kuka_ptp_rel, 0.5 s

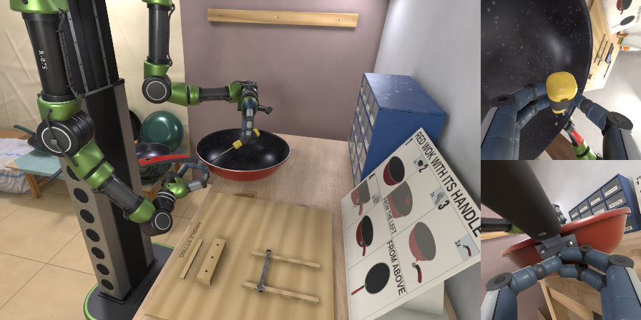R joints -17 -12 52 114 -102 -52, 290 27 929, 56 75 35, 83 -51 -24, 0, tips 0 -8 129, 12 8 131, -12 2 128. L joints 30 -16 106 -90 100 -86, 392 157 1001, 23 -73 -64, 27 -59 76, 25, tips 0 21 144, 12 -21 145, -12 -21 146. Torso joints 753. Base. Camera 679 -742 1439, -29 82 -49, 94 34 2

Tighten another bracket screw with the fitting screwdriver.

L: PTP_REL {A1 -12.17, A2 0.96, A3 11.17, A4 -26.78, A5 -9.63, A6 28.75}
L: GRIP(10.1)
